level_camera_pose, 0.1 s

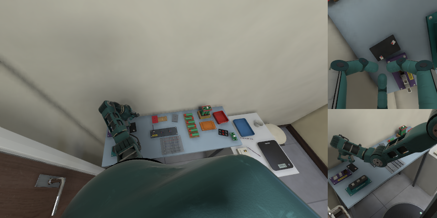R -250 747 416, 0 100 0, -72 0 -70, 18, tips 0 -18 136, 15 9 137, -15 8 136. Base. Head -35 55. Camera 824, 0 82 57, 100 0 0
R438687354500600500428500430018t500500500i500500500m500500500 B500500500 E500500

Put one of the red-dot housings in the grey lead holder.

R439689353500600500428500430018
